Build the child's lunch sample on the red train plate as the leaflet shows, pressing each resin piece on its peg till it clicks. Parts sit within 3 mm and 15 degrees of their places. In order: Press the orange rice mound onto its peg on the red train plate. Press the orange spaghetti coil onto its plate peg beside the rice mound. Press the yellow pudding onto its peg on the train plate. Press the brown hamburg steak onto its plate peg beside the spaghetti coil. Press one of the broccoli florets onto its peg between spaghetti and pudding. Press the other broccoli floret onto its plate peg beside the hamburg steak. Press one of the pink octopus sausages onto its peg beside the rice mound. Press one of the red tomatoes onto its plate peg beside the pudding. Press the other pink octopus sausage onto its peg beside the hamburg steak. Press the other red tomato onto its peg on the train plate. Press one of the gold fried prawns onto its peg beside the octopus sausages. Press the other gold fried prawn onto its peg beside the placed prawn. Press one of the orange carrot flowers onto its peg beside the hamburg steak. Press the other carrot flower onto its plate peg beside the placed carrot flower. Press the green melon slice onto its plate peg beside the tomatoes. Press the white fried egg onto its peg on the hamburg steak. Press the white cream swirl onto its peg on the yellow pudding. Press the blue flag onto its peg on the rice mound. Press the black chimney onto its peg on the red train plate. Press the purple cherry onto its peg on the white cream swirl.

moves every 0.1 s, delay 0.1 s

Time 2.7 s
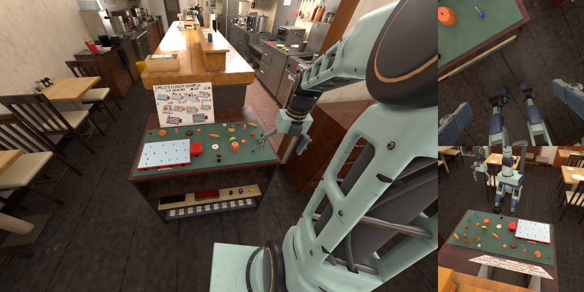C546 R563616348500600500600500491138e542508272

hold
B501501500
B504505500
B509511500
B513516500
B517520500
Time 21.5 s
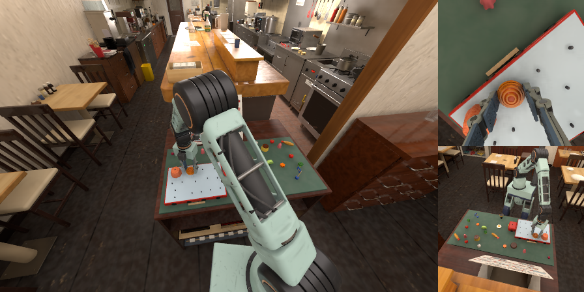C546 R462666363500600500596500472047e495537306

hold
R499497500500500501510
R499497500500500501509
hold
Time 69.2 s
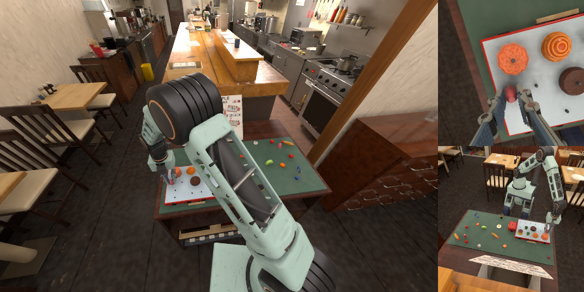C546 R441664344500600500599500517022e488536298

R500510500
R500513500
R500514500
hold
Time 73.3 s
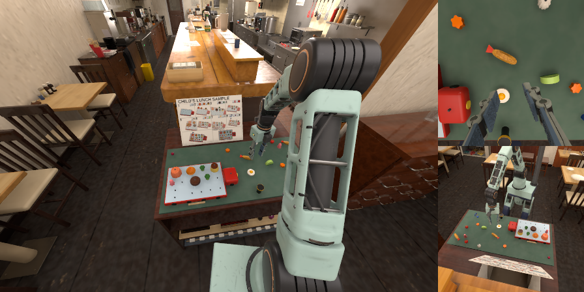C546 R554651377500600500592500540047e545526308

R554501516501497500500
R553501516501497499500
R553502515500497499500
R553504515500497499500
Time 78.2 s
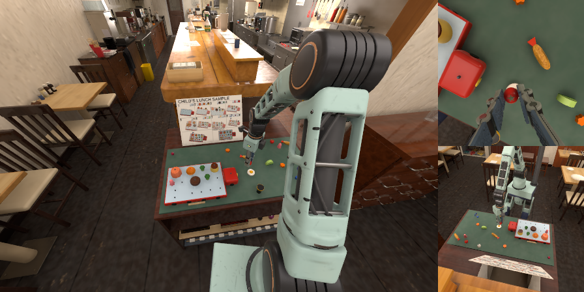C546 R538655367500600500557500582025e541523304

R449500482500492501500
R449501482499492500500
R450503482499493500500
R455505483500493501500
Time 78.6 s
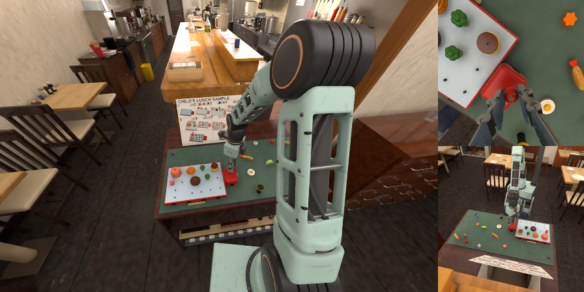C546 R515655358500600500548500588025e532521301

R463508486500494501500
R476511491500496500500
R489512496
R497510499500499501500
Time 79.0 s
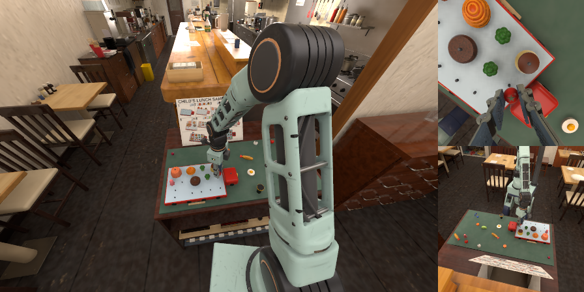C546 R499659352501600500540500592025e525522302

hold
hold
hold
hold
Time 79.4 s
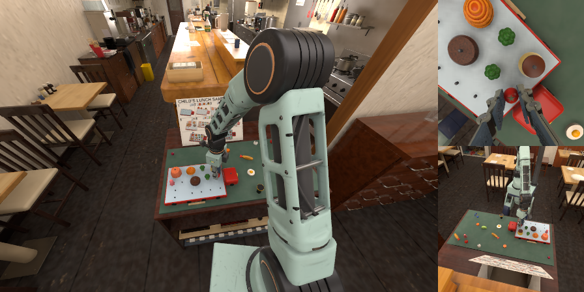C546 R498661352500600500539500592025e525523303

R500499501500495500500
R500498501500490500500
R500498501500491500500
R500498501500493500500
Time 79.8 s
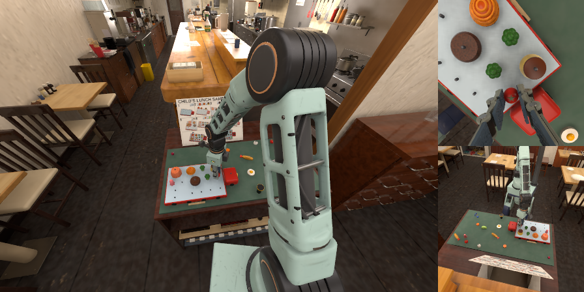C546 R498661352500600500530500595025e525523303

hold
hold
hold
R500506499
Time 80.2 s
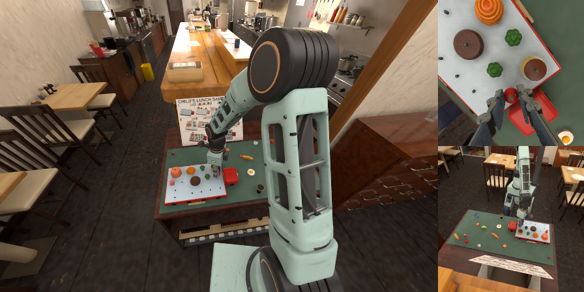C546 R498660353500600500526500597025e526523303

R500511499
R500511499
R500509500
R500508500
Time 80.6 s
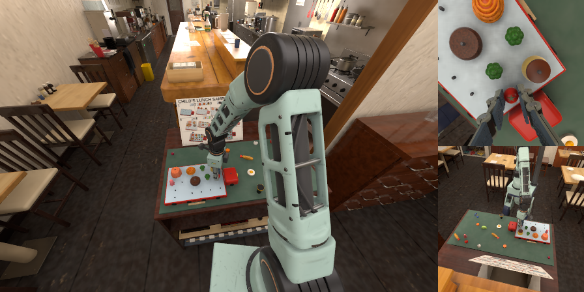C546 R498664352500600500526500596025e525524305

R500509500
R500509500
R500512500
R500514500
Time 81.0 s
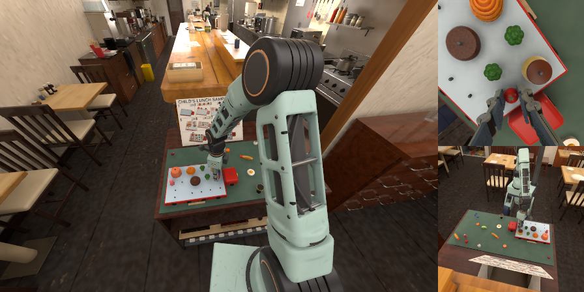C546 R498666353500600500526500596025e524526308

hold
R500510500
R500504500
R500500500
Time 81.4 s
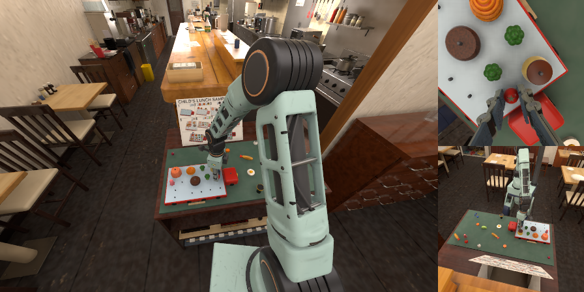C546 R498666353500600500526500596025e524526308

R500497500
R500496500
hold
hold
R500496500500499500510
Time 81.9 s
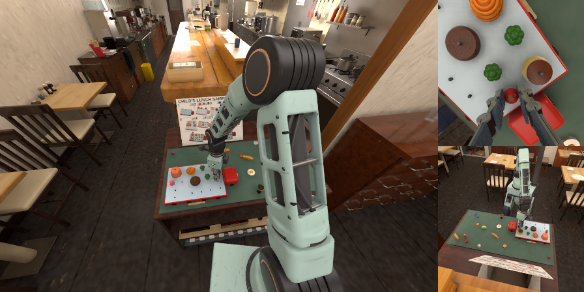C546 R498666352500600500526500596025e525525306

hold
hold
hold
R500497500
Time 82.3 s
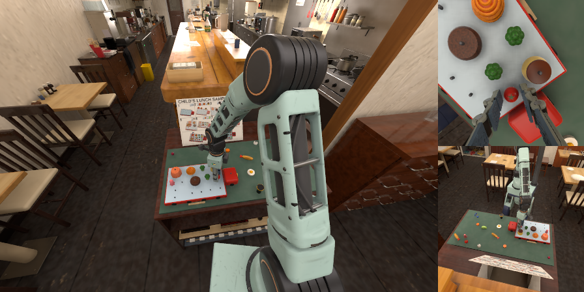C546 R498665352500600501525500597035e525525306

R500490499
R500481499
R500473500
R500473500
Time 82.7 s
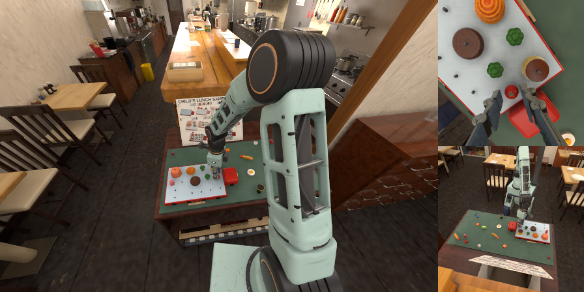C546 R498661352500600500525500597035e526523303

R500480500
R500489500
R500496500
hold
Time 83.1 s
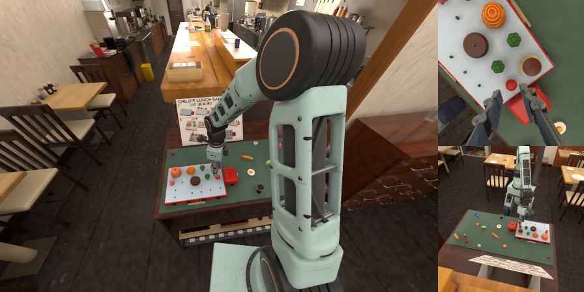C546 R498651352500600500525500597035e528519298

hold
B500499500
B501494500
B503488500
B505482499
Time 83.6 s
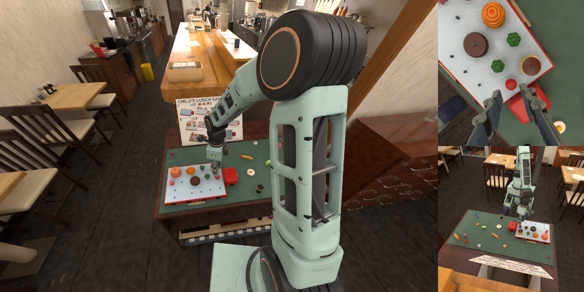C546 R498651352500600500525500597035e528519298

B506477499
B507472499
B508469500
B508467499
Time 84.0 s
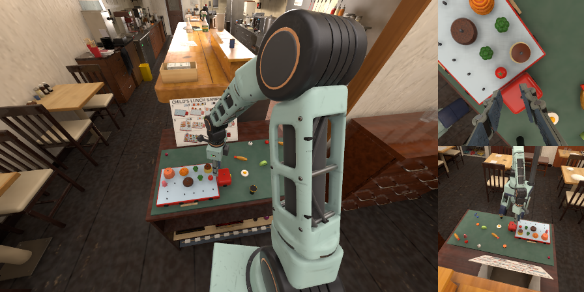C546 R498651352500600500525500597035e528519298

B508465499
B508465499
B509466499
B508468499
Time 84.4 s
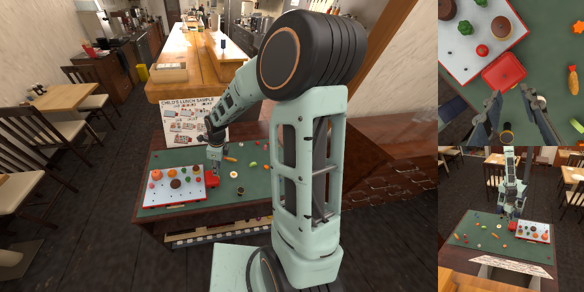C546 R498651352500600500525500597035e528519298

B507471500
B506475500
B505480499
B504486499
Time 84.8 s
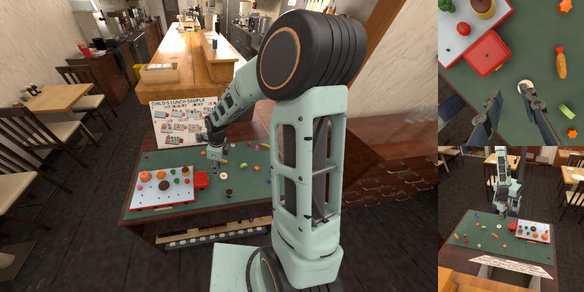C546 R498651352500600500525500597035e528519298

B502492500
hold
hold
hold
